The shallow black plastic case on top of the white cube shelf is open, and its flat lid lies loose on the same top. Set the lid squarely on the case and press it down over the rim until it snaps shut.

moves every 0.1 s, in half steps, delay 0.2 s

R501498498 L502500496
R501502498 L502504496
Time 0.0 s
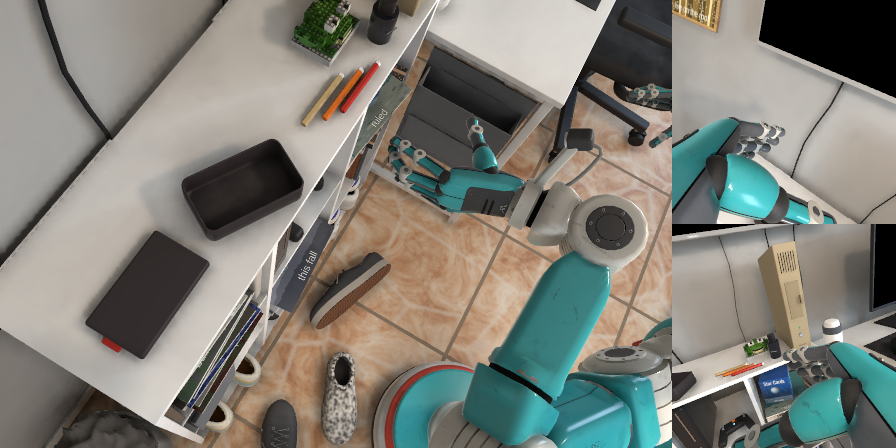C568 R632674364410538477472492596063t510492581i514569582m503570583r492570580l481569568e695687315 L537617317464527589593500537063t510508581i514431582m503430583r492430580l481431568e548626248

R502514496e507506503 L501512498e505506498
R502528496e513516504 L501526498e508516497
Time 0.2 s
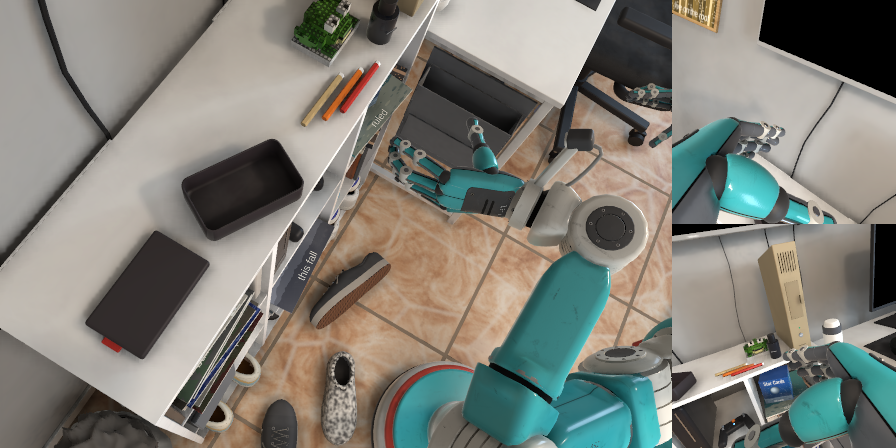C568 R632674364410538477472492596063t510492581i514569582m503570583r492570580l481569568e695687315 L537617317464527589593500537063t510508581i514431582m503430583r492430580l481431568e548626248

R503538499e511528505 L503538499e505530498
R503548499e508534502 L503548499e503538499
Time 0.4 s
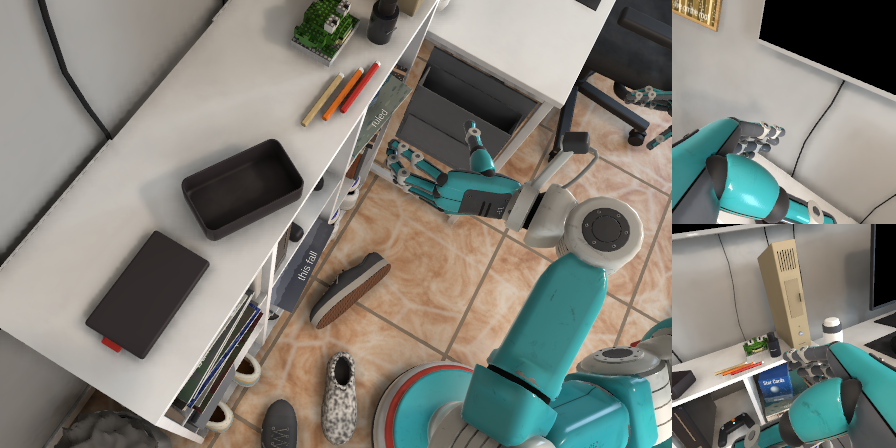C568 R632676364410538477472492596063t510492581i514569582m503570583r492570580l481569568e696688315 L537619317464527589593500537063t510508581i514431582m503430583r492430580l481431568e548627248

R501552498e506538501 L501552498e500542500
R501546498e505538503 L500544496e500540500
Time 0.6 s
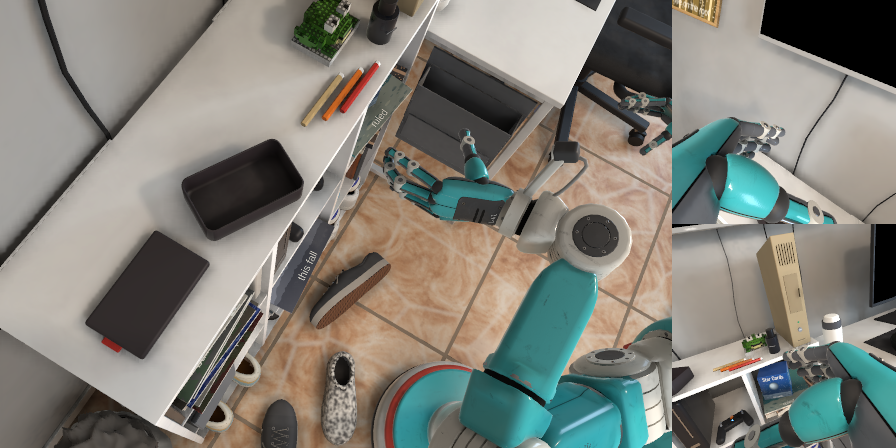C568 R632681364410538477472492596063t510492581i514569582m503570583r492570580l481569568e697691315 L537624318464527589593500537063t510508581i514431582m503430583r492430580l481431568e549630247

R502540496e505536504 L502540496e502538501
R502540496e505536504 L502540496e502538501
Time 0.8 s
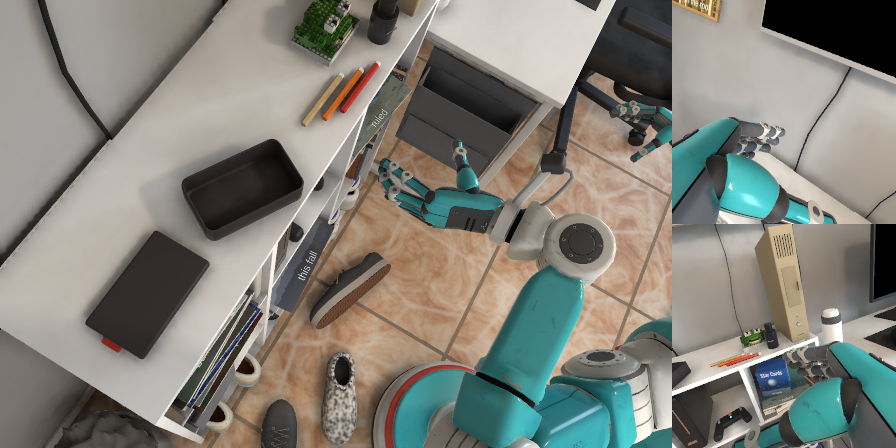C568 R632687364410538477472492596063t510492581i514569582m503570583r492570580l481569568e698695315 L537630318464527589593500537063t510508581i514431582m503430583r492430580l481431568e549635247

R501540498e503538504 L502540496e502540501
R501540498e503538504 L501540498e501540503
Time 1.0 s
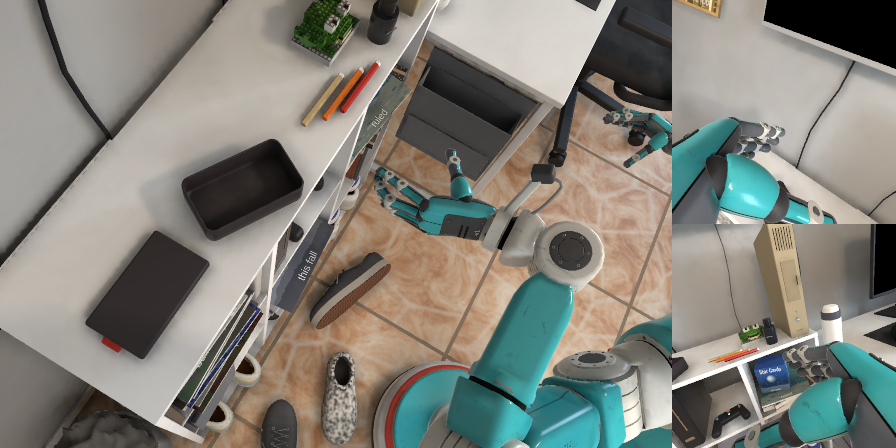C568 R632691364410538477472492596063t510492581i514569582m503570583r492570580l481569568e699699315 L537634318464527589593500537063t510508581i514431582m503430583r492430580l481431568e549639247

R501540498e505538504 L501540498e501538503
R501538498e505538504 L502540496e502538501
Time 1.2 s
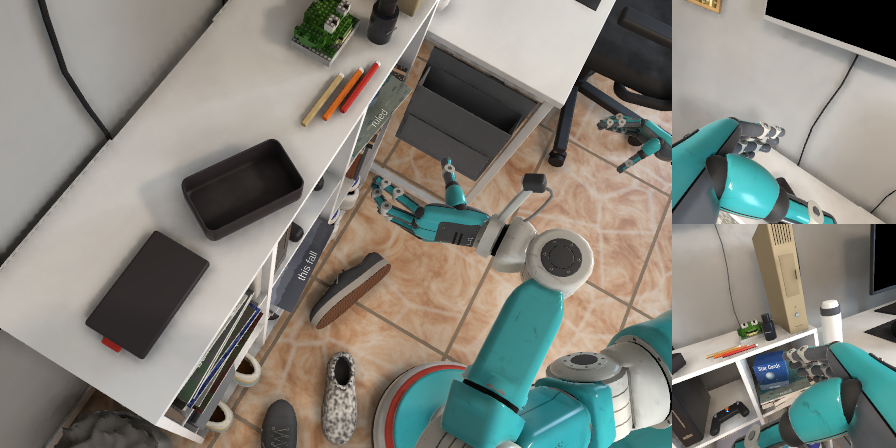C568 R632696364410538477472492596063t510492581i514569582m503570583r492570580l481569568e700703316 L537639318464527589593500537063t510508581i514431582m503430583r492430580l481431568e549644247

R502538496e503538504 L502540496e502540501
R502540496e503538504 L502540496e501540503
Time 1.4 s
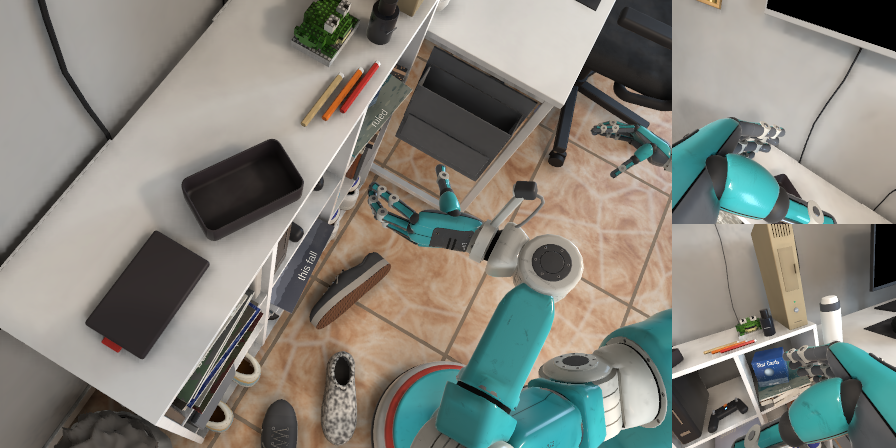C568 R632700364410538477472492596063t510492581i514569582m503570583r492570580l481569568e700707316 L537643318464527589593500537063t510508581i514431582m503430583r492430580l481431568e549648247

R501540498e505536504 L502540496e502540501
R501536498e504536506 L500536496e504538502
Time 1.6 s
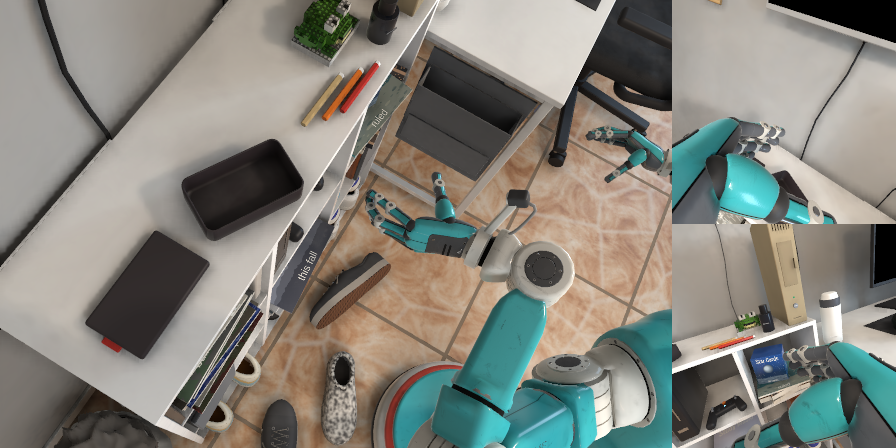C568 R632704364410538477472492596063t510492581i514569582m503570583r492570580l481569568e701711316 L537648318464527589593500537063t510508581i514431582m503430583r492430580l481431568e550653247

R502526496e505532509 L500528496e506534501
R504514497e505518507 L502514496e506520501
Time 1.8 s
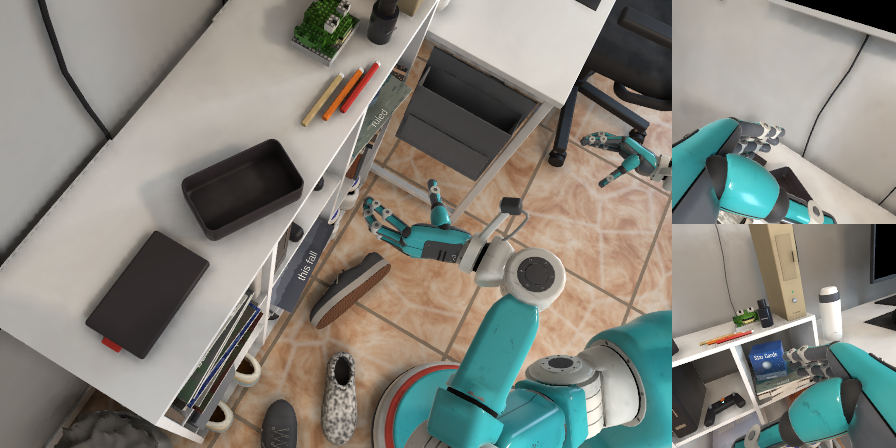C568 R632709364410538477472492596063t510492581i514569582m503570583r492570580l481569568e701714316 L537652318464527589593500537063t510508581i514431582m503430583r492430580l481431568e550657247

Re503504504 Le504504502
L502500496
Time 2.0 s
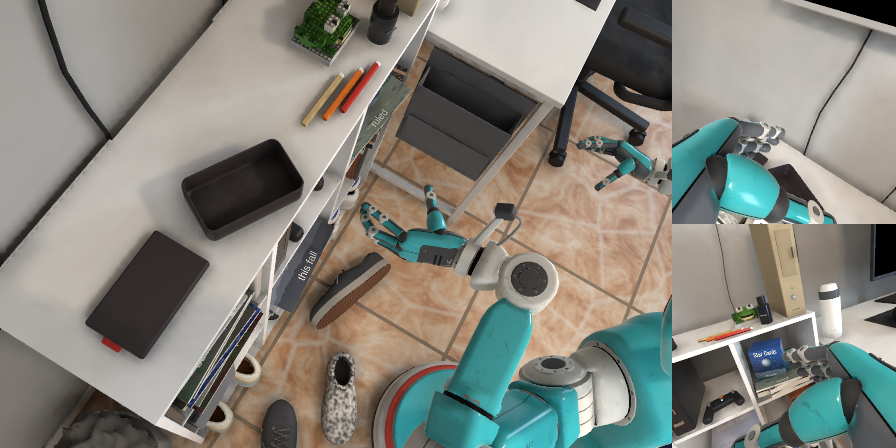C568 R632711364410538477472492596063t510492581i514569582m503570583r492570580l481569568e702718317 L537654318464527589593500537063t510508581i514431582m503430583r492430580l481431568e550661247

hold
hold
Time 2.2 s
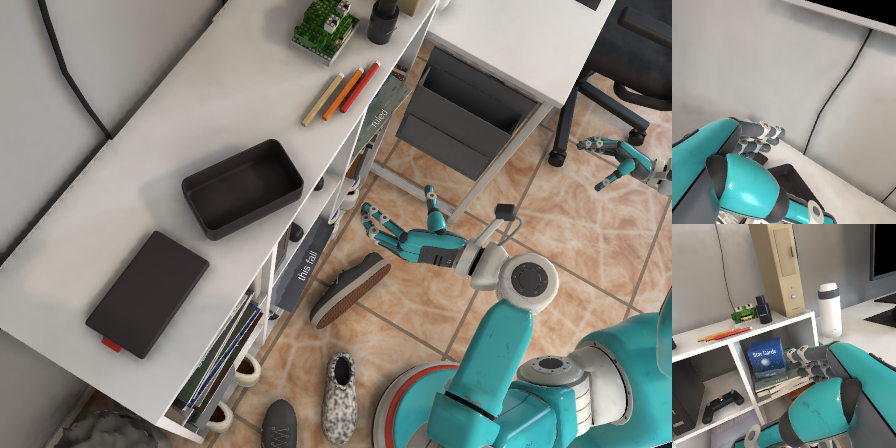C568 R632711364410538477472492596063t510492581i514569582m503570583r492570580l481569568e703718317 L537655317464527589593500537063t510508581i514431582m503430583r492430580l481431568e551662247

hold
L481514498511492492500
L462530495521484484500
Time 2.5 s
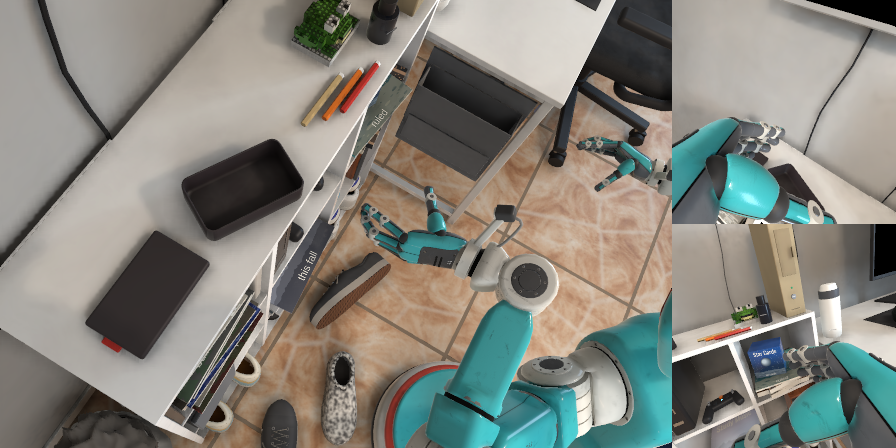C568 R632712364410538477472492596063t510492581i514569582m503570583r492570580l481569568e703718317 L537655317464527589593500537063t510508581i514431582m503430583r492430580l481431568e551662246

L454538493525480481500
L453538495525480481500
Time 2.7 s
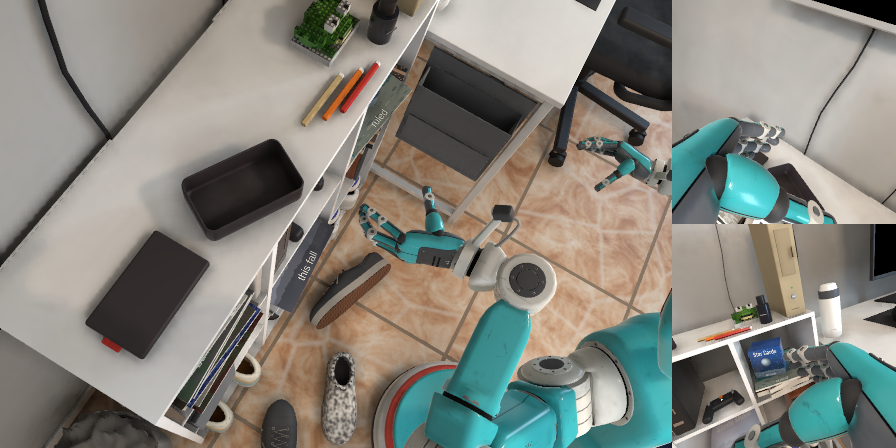C568 R632712364410538477472492596063t510492581i514569582m503570583r492570580l481569568e703718317 L536656317463525589592497539063t510508581i514431582m503430583r492430580l481431568e550663247

L453536495526480479500
L454536493526482479500
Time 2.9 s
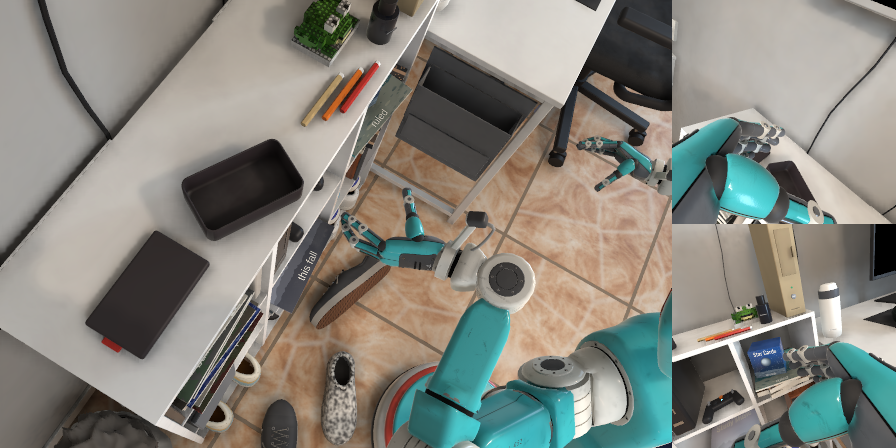C568 R632712364410538477472492596063t510492581i514569582m503570583r492570580l481569568e703718317 L531660317458520589588487545063t510508581i514431582m503430583r492430580l481431568e547667248

L454536493525480481500
L454536493525480481500
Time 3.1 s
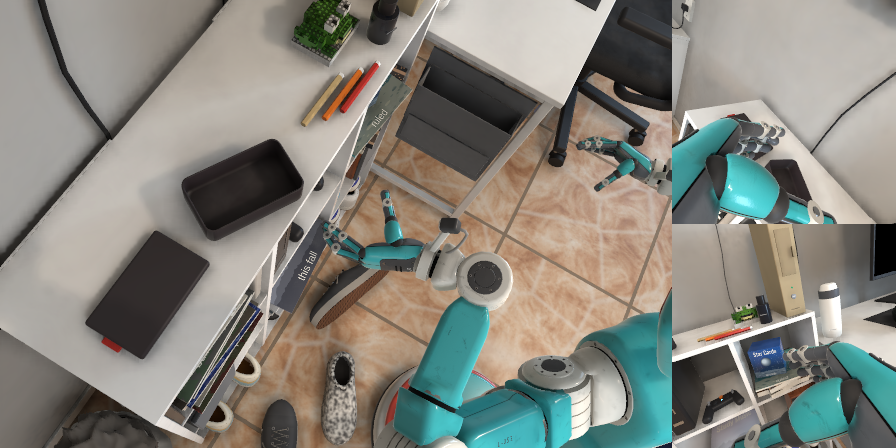C568 R632712364410538477472492596063t510492581i514569582m503570583r492570580l481569568e703718317 L525664317453515587584476549063t510508581i514431582m503430583r492430580l481431568e545671249

L454536493525480481500
L454536493525480481500
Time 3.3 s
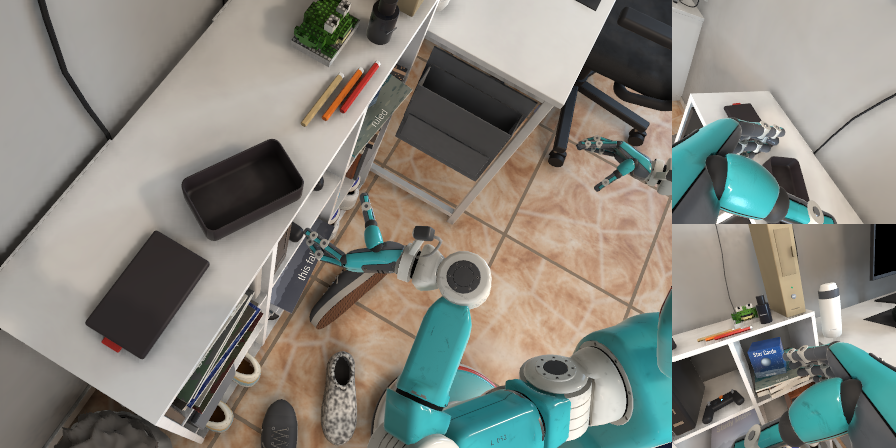C568 R632712364410538477472492596063t510492581i514569582m503570583r492570580l481569568e703718317 L522666316449511586580468551063t510508581i514431582m503430583r492430580l481431568e544674249

L453536495526480479500
L455536496526482479500
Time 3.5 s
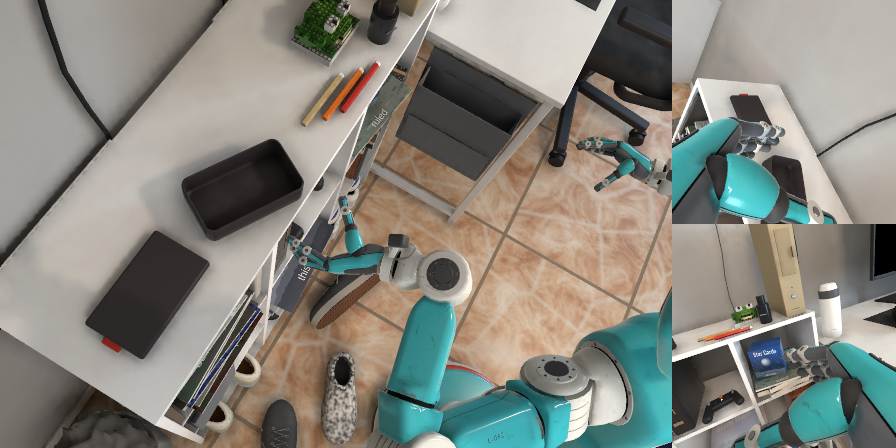C568 R632712364410538477472492596063t510492581i514569582m503570583r492570580l481569568e703718317 L515671316442506581571455554063t510508581i514431582m503430583r492430580l481431568e544675248

L455536496525482481500
L455536496525480481500
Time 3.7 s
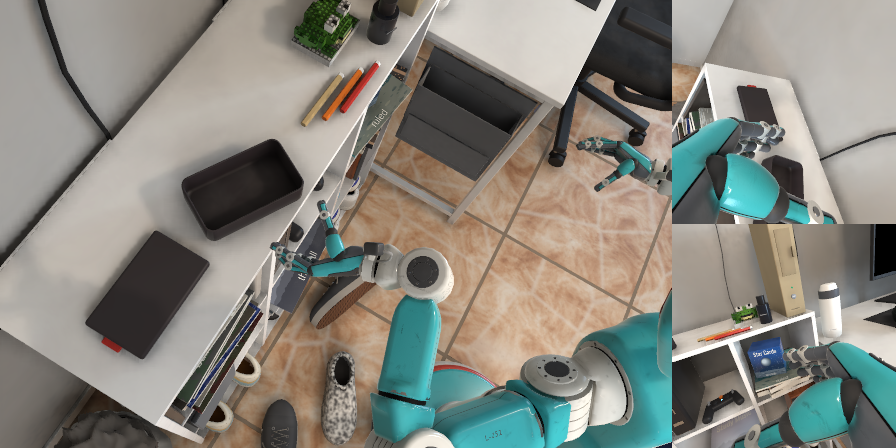C568 R632712364410538477472492596063t510492581i514569582m503570583r492570580l481569568e703718317 L510675315437503577564445554063t510508581i514431582m503430583r492430580l481431568e544676249

L455536496525480481500
L455534496525480481500
